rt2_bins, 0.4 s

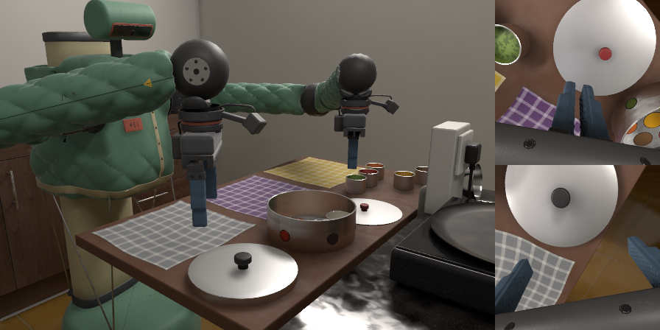R 789 -470 914, 0 0 -100, 50 -87 0, 110. L 873 -20 887, 0 0 -100, 34 -94 1, 8. Base. Camera 1189 -958 1146, -53 81 -26, 84 54 -2

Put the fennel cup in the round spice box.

0 128 128 128 128 128 128 0 115 189 125 128 128 140 235 128 128 128
